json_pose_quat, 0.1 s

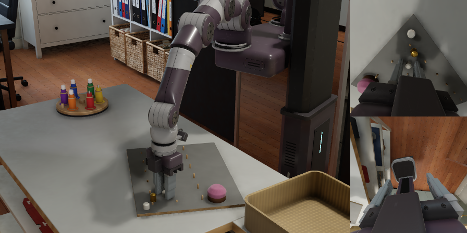R 326 -123 217, 0 0 -100, 0 -100 0, 94. L -64 695 25, 0 0 -100, 99 -11 0, 30. Base. Camera -882 1661 789, 58 -71 -39, -78 -62 -1
{"right": {"position": [0.326, -0.123, 0.217], "rotation": [0.001, 1.000, 0.000, 0.000], "gripper": 0.094}, "left": {"position": [-0.064, 0.695, 0.025], "rotation": [0.001, -0.744, -0.668, -0.002], "gripper": 0.030}, "base": [0.000, 0.000, 0.000]}

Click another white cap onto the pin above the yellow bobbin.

{"right": {"position": [0.327, -0.123, 0.217], "rotation": [0.001, 1.000, 0.000, -0.001]}, "left": {"position": [-0.063, 0.695, 0.025], "gripper": 0.000}}
